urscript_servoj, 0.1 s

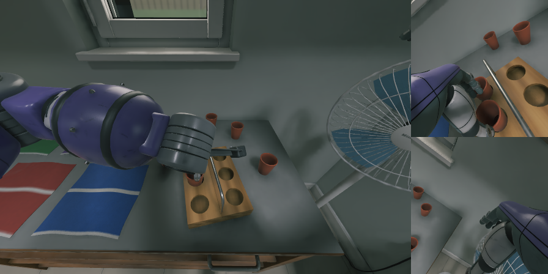R joints 37 120 24 97 115 -77 19, 444 -376 1222, 0 0 -100, 100 0 0, 96, tips 15 -12 123, 21 106 124, 4 106 125, -13 107 122. L joints 125 27 -96 132 56 -101 114, 430 31 918, 0 0 -100, -98 -20 0, 61, tips 15 -9 124, 23 -85 125, 6 -85 125, -10 -40 66. Torso joints 361. Base. Head 0 42. Camera 190 0 1247, 74 0 -67, 0 -100 0
servoj([0.6538, 2.0953, 0.4153, 1.7007, 1.9984, -1.3465, 0.3264]) # right
rq_move(0) # right
set_thumb([0.015, -0.012, 0.123]) # right
set_index([0.021, 0.106, 0.124]) # right
set_middle([0.004, 0.106, 0.125]) # right
set_ring([-0.013, 0.107, 0.122]) # right
servoj([2.1739, 0.4759, -1.6669, 2.3027, 0.9772, -1.7704, 1.9942]) # left
rq_move(93) # left
set_thumb([0.015, -0.009, 0.124]) # left
set_index([0.023, -0.085, 0.125]) # left
set_middle([0.006, -0.085, 0.125]) # left
set_ring([-0.010, -0.040, 0.066]) # left
set_torso([0.361])
set_base([0.000, 0.000, 0.0000])
set_head([0.0011, 0.7340])

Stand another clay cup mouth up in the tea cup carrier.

servoj([2.1784, 0.5001, -1.6656, 2.3029, 0.9751, -1.7534, 1.9655]) # left
rq_move(90) # left
set_thumb([0.015, -0.007, 0.124]) # left
set_index([0.023, -0.086, 0.125]) # left
set_middle([0.006, -0.086, 0.125]) # left
set_base([0.000, 0.000, -0.0001])
